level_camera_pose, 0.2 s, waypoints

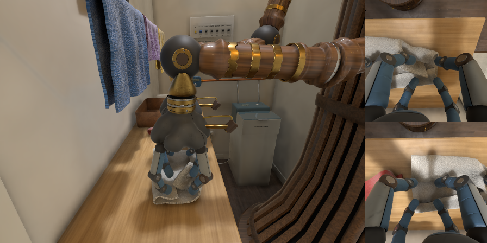R -18 299 540, -4 100 0, -72 -3 -69, 61, tips 0 -40 179, 40 0 179, 0 41 179, -40 0 179. L -15 296 369, -5 100 0, 69 3 -72, 62, tips 0 41 179, 46 0 178, 0 -40 179, -40 0 179. Base. Camera 1202, -1 36 93, 100 3 0
R496575385496600500428497431061t500500500i500500500m500500500r500500500 L496574342495600500569503428062t500500500i500500500m500500500r500500500 B500500500

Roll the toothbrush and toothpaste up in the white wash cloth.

R493575385496600500428497430064t500499500i501500500m500501500r498500500 L494574342496600500569503428064i500500501m500498500r498500500
